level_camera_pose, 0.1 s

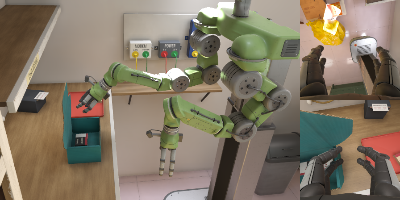R -284 725 1170, -68 73 1, 2 0 100, 36, tips 18 -26 146, 18 26 146, -18 26 146, -18 -26 146. L 103 788 882, -5 100 2, 4 -2 100, 126, tips 18 74 147, 18 -74 147, -18 -74 147, -18 74 147. Base. Camera 851, 2 50 86, 100 -5 0
R429681543432573501502500600036t500500500i500500500m500500500r500500500 L526697471495600502504498600126t500500500i500500500m500500500r500500500 B500500500

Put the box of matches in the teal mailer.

R428682556432573505507500600042t500497501i500503501m500503501r500497501
